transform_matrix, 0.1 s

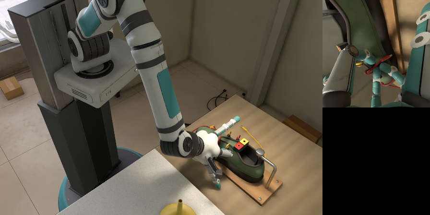R 580 15 71, 30 70 -65, -95 12 -30, 15, tips 0 -16 132, 112 -36 130, 9 13 133, -8 13 132, -113 -37 129. Base. Camera 730 -590 825, -39 61 -69, 84 54 0
matrix: 0.126 -0.947 0.296 0.580 -0.704 0.125 0.699 0.015 -0.699 -0.297 -0.651 0.071; gripper: 0.015; thumb: 0.000 -0.016 0.132; index: 0.112 -0.036 0.130; middle: 0.009 0.013 0.133; ring: -0.008 0.013 0.132; little: -0.113 -0.037 0.129
base: 0.000 0.000 0.000

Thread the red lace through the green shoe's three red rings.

matrix: 0.125 -0.947 0.296 0.580 -0.704 0.126 0.699 0.016 -0.699 -0.296 -0.651 0.072; gripper: 0.007; thumb: 0.000 -0.011 0.132; index: 0.113 -0.036 0.129; middle: 0.006 0.009 0.133; ring: -0.007 0.009 0.133
